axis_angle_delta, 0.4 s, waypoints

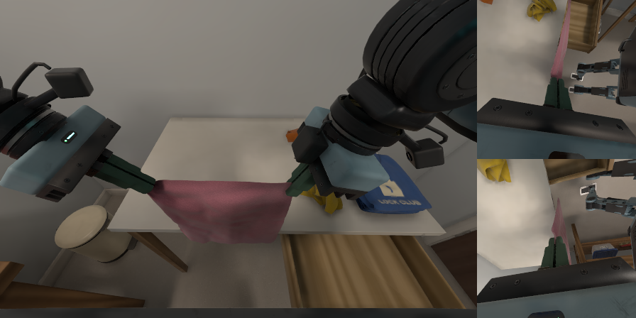R 355 -94 1065, 6 26 -96, -100 0 -7, 2. L 353 154 1078, 5 -57 -82, -100 0 -6, 2. Base. Head 0 46. Camera 201 0 1293, 70 0 -72, 0 -100 0

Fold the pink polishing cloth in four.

right position: 1.1 -0.1 -5.6; gripper: 0.0
left position: 1.1 0.1 -5.5; rotation: 0.00 -0.98 0.20 1.6; gripper: 0.0
base: 0.0 0.0 0.0
head: -0.8 0.5
